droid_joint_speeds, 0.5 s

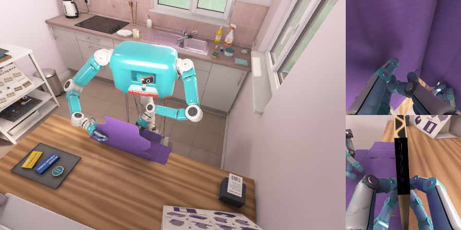R joints 20 46 -35 97 119 -41 56, 455 -149 958, 27 93 -27, 67 -38 -64, 8, tips 0 -12 119, 9 0 120, 0 9 120, -11 0 122. L joints 61 29 -96 120 4 -69 -30, 364 -4 900, 59 -45 -67, 78 52 34, 0, tips 0 -21 110, 18 0 131, 0 -26 131, -18 0 131. Torso joints 533. Base. Camera 1042 236 1840, -69 0 -72, -10 99 10

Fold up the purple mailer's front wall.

[0.11, 0.05, -0.04, -0.22, 0.25, -0.10, 0.29, 0.70, 0.000, -0.028, 0.008, 0.033, 0.000, 0.006, 0.000, 0.034, 0.007, -0.030, 0.000, 0.003, 0.19, 0.01, 0.09, -0.08, 0.55, 0.07, -0.12, 1.00, 0.000, 0.000, 0.000, 0.000, 0.000, 0.000, 0.000, 0.000, 0.000, 0.000, 0.000, 0.000, 0.000, 0.000, 0.000, 0.000]
